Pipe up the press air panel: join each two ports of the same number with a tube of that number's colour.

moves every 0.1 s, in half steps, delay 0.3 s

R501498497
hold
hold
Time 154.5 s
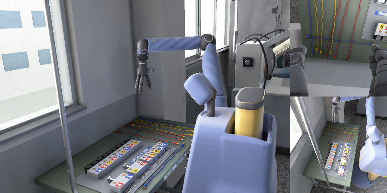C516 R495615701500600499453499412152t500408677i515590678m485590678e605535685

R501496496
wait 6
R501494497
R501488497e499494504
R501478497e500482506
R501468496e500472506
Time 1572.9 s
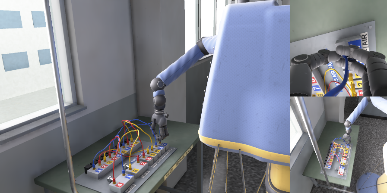C516 R513679624493600505566508425000t500494658i515503657m485503657e599539672

Rt500499500i500504502m500504502
Rt500498501i500505503m500505503
Rt500498500i500504502
Rm500504502
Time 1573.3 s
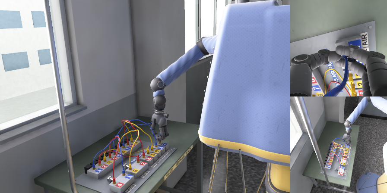C516 R513680624493600505566508425000t500493658i515503657m485503657e599539672

Rt500506497i500495499m500495499
Rt500514492i500488495m500487495
Rt500516490i500486494m500486494
Ri500487493m500487493
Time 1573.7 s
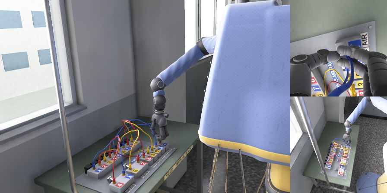C516 R513680624493600505566508425000t500492658i515505658m485505658e599539672

Rt500515489m500487493
Rt500516489i500488493
Ri500487493m500487493
Rt500517488m500486492
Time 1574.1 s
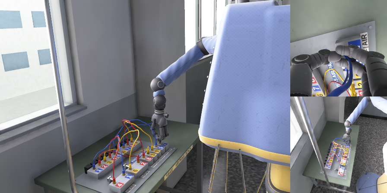C516 R513680624493600505566508425000t500494657i515502658m485502658e599539672

Ri500486492
hold
Rt500518487m500485491
Ri500486491
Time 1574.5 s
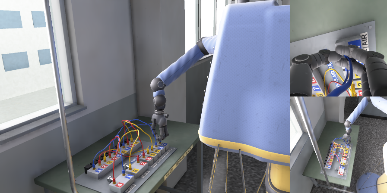C516 R513680624493600505566508425000t500495657i515502658m485502658e599539672

Ri500485491
Rt500519486
Ri500485490m500484490
Rt500519485i500484490
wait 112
R499494498499500496500
R499490498500500492500
R499490498500500492500
hold
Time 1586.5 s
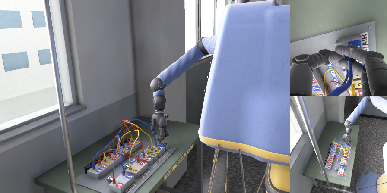C516 R513680624493600504566508425000t500495657i515502658m485502658e599539671

hold
R501496497
hold
hold
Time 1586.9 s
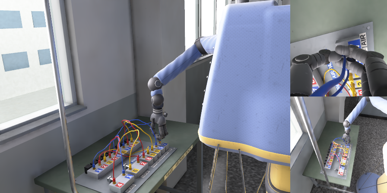C516 R513679625497600504566505425000t500495657i515502659m485502658e596538671

hold
hold
hold
hold
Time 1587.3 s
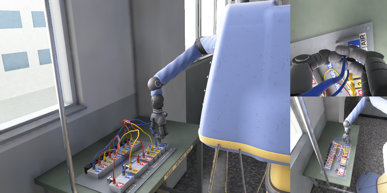C516 R513678625497600504566505425000t500495657i515502659m485502658e596538671

hold
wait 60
R503496497501500497500
R504492499505500494500
R504492499506500494500
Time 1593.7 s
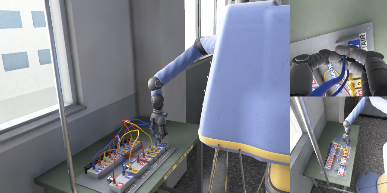C516 R513678625497600504566505425000t500495657i515502659m485502658e596538671

R503492497504500492500
R503494497503500495500
hold
hold
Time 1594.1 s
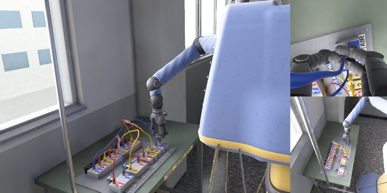C516 R514678625501600507566504425000t500495657i515502659m485502658e592538671

hold
hold
hold
hold
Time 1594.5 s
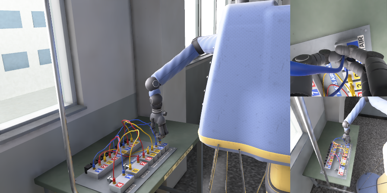C516 R514677625502600507566504425000t500495657i515502659m485502658e591538671

hold
hold
hold
hold
hold
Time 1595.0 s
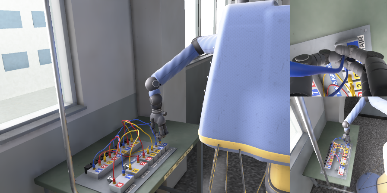C516 R514677625502600507566504425000t500495657i515502659m485502658e591538671

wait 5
R499498496498500501500
R497500497494500502500
R497502497494500502500
R497504497495500504500
hold
hold
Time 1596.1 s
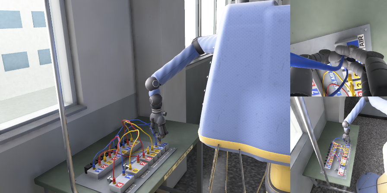C516 R514678625502600505566502425000t500495657i515502659m485502658e592538671

Rt500517487i500486491m500486491
Rt500514490i500489493m500488493
Rt500511493i500491495m500491495
Rt500510494i500493496m500492496
